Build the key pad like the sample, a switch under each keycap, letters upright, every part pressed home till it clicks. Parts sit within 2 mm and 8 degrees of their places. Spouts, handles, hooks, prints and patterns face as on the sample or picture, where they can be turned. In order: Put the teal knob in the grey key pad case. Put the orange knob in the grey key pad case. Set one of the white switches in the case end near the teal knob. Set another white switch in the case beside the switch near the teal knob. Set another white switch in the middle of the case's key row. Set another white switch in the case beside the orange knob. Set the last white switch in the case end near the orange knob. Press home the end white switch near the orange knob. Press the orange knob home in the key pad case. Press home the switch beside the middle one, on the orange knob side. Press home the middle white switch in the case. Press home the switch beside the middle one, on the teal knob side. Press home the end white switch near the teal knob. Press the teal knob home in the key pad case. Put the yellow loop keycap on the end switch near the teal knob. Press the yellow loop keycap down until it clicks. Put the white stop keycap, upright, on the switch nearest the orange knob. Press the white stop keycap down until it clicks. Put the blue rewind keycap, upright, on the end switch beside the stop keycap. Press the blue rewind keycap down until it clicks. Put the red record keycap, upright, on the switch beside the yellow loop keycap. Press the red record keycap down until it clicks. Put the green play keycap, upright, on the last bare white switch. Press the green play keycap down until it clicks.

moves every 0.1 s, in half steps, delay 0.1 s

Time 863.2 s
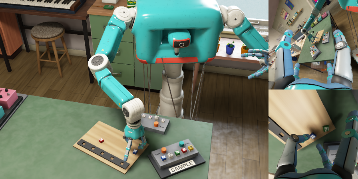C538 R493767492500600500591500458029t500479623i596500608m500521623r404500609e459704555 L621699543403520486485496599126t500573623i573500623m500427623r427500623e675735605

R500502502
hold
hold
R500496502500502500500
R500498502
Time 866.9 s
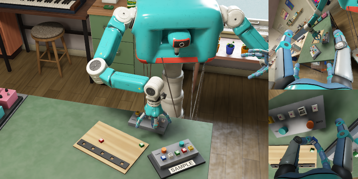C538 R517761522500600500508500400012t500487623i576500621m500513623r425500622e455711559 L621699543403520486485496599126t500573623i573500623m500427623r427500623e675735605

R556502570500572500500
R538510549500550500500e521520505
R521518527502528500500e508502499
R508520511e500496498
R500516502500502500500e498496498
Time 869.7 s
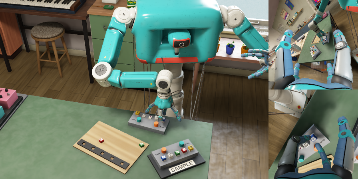C538 R528763535500600500461500408021t500482623i584500617m500517623r416500617e460718560 L621699543403520486485496599126t500573623i573500623m500427623r427500623e675735605

Ri507500494r493500494
Rt500504500i506500495m500496500r496500496
Rt500505500m500495500
Rt500505500m500495500
Rt500505500m500495500
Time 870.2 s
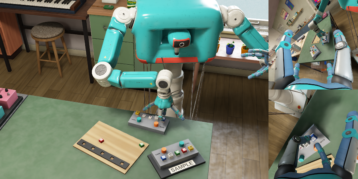C538 R528763535500600500461500408017t500485623i596500609m500515623r405500609e460717560 L621699543403520486485496599126t500573623i573500623m500427623r427500623e675735605

Rt500505500m500495500
Rt500505500m500495500
Rt500505500m500494500
Rt500505500m500494500
hold
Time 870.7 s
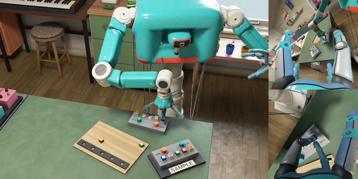C538 R528763535500600500461500408002t500492623i596500608m500508624r404500608e460717560 L621699543403520486485496599126t500573623i573500623m500427623r427500623e675735605

R502500500t500510494i498500502m500486491r501500501
R502504500498502500500t500521485i496500503m500470476r502500502
R502510502t500525481i495500504m500466469r505500504
R501514504t500518488i495500504m500474480r505500504
R499516504t500510493i495500504m500484489r505500504
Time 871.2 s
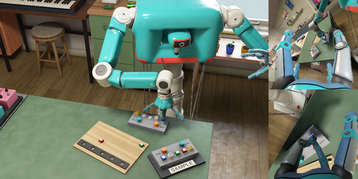C538 R528765535500600499460499408000t500497622i593500611m500504623r406500610e461718561 L621699543403520486485496599126t500573623i573500623m500427623r427500623e675735605

R499520504t500520484i495500504m500471474r505500504
R499524504t500529471i494500504m500461454r506500504
R499526504t500530471i494500504r506500504
Rt500530472i494500504m500460454r506500504
Ri494500503m500460455r506500503
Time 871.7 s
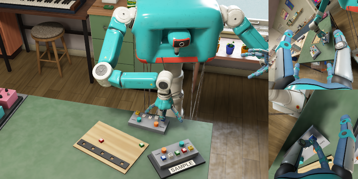C538 R528765535500600498460498408000t500498621i585500617m500504622r414500616e461719561 L621699544403520486485497599126t500573623i573500623m500427623r427500623e675735605

Ri494500503r506500503
Ri495500503r506500503
R499522504t500529473i496500502m500461456
R501506504t500520483i502500499m500469471r497500499
R500490502t500499497i511500493m500494493r490500494
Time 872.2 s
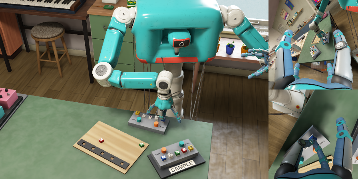C538 R528765535500600498460498408000t500498621i578500621m500504622r422500620e461719561 L621699544403520486485497599126t500573623i573500623m500427623r427500623e675735605

R502478500t500483502i514500491m500515501r484500490
R500472500500498500500t500483502i514500491m500517502r487500491
R490478500500488500500i511500492m500516503r491500493
R477486494500476500500
R451492484500450500500t500498500r497500497
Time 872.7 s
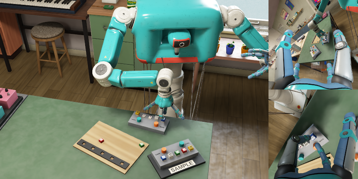C538 R528761535499600500463499407023t500481623i594500611m500517623r407500611e460717560 L621699543403520486485496599126t500573623i573500623m500427623r427500623e675735605

R429496477500426500500
R415498475500412498500
R413498474500408498500
R412498472500404500500
R412498472498404500500
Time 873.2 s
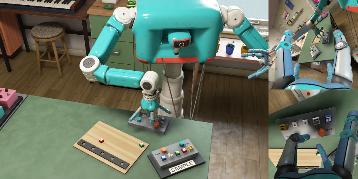C538 R509761529500600500528500404028t500479623i596500608m500521623r407500612e445709563 L621699543403520486485496599126t500573623i573500623m500427623r427500623e675735605

R413498474498406500500
R411498474500404500500e453462522
R412498472500404500500
R412496472498404500500
R413498474498404500500
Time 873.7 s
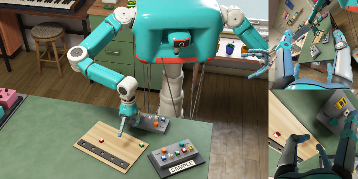C538 R486761521501600500592499460029t500479623i596500608m500521623r407500612e431700569 L621699543403520486485496599126t500573623i573500623m500427623r427500623e675735605

R410498472500404502500
R410498472500404502500
R414502471498408500500
R429518477498422500500
R447532484498440500500
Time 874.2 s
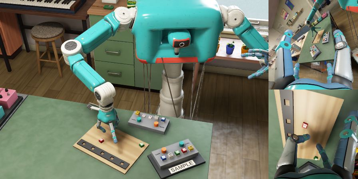C538 R460762512500600501587500550029t500479623i596500608m500521623r407500612e425695574 L621699543403520486485496599126t500573623i573500623m500427623r427500623e675735605

R472532492500466500500
R491524497
R500512502
hold
hold
